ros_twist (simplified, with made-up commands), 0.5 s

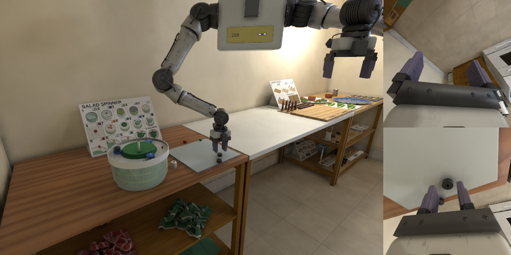R 193 -117 52, 0 -1 -100, -51 86 -1, 41. L 445 270 445, 0 0 -100, 0 100 0, 94. Base. Camera 1170 -83 498, -93 -17 -32, -18 98 -1

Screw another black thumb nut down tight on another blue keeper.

right_twist: {linear: {x: 0.000, y: 0.000, z: -0.045}, angular: {x: 0.00, y: 0.00, z: 0.01}}
right_gripper: {position: 0.041}
left_twist: {linear: {x: 0.000, y: 0.000, z: 0.000}, angular: {x: 0.00, y: 0.00, z: 0.00}}
left_gripper: {position: 0.094}
cmd_vel: {linear: {x: 0.000, y: 0.000}, angular: {z: 0.000}}
